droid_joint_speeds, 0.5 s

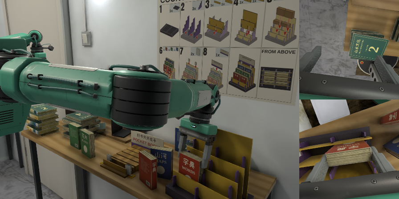R joints 84 82 -94 98 93 -92 -160, 459 -554 915, -22 2 -98, 8 100 1, 81. L joints 132 85 -116 114 -81 103 -151, 442 490 1096, 1 0 -100, 0 -100 0, 110. Torso joints 627. Base. Camera -147 -945 1283, 70 67 -24, 69 -73 -1

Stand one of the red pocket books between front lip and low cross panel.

[-0.03, -0.01, -0.01, -0.01, -0.01, 0.03, -0.01, 0.32, 0.00, -0.01, 0.00, 0.00, 0.00, 0.00, 0.00, 0.00, 0.000, 0.000, 0.000, 0.000]
